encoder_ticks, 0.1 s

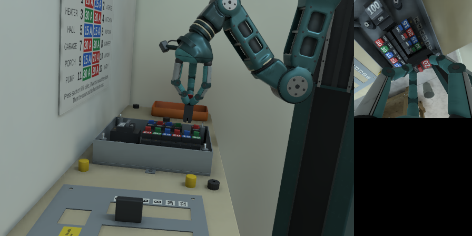R joints 36 0 139 16 -102 162, 335 -151 149, -2 -1 -100, -98 17 1, 27, tips 0 -9 152, 41 24 154, -8 4 153. Torso joints 763. Base. Camera 901 513 300, -61 -76 -23, -79 60 10
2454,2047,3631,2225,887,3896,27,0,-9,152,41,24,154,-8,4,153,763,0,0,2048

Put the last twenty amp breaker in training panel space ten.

2452,2043,3620,2222,896,3890,12,0,-5,151,23,14,150,-3,2,151,763,0,0,2048
